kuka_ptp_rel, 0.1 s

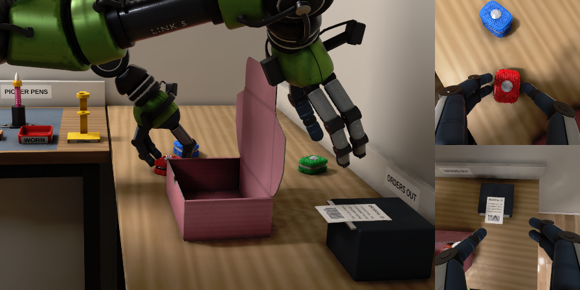R joints 15 6 101 48 -99 68, 569 -245 196, 44 7 -89, 14 -99 -1, 71, tips 0 -45 146, 12 44 147, -12 44 147. L joints -6 -21 99 6 -33 136, 423 228 28, 26 34 -91, 80 -60 0, 50, tips 0 34 145, 12 -33 146, -12 -33 147. Torso joints 808. Base. Camera 275 -1004 410, 19 94 -27, 98 -18 4

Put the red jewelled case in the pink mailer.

R: GRIP(71.6)
L: PTP_REL {A1 0.02, A2 0.04, A3 -0.13, A4 0.05, A5 0.08, A6 -0.06}
L: GRIP(41.1)
L: SET_thumb({thumb_x 0.0, thumb_y -1.5, thumb_z 0.0})
L: SET_index({index_x 0.0, index_y 1.4, index_z 0.0})
L: SET_middle({middle_x 0.0, middle_y 1.4, middle_z 0.0})
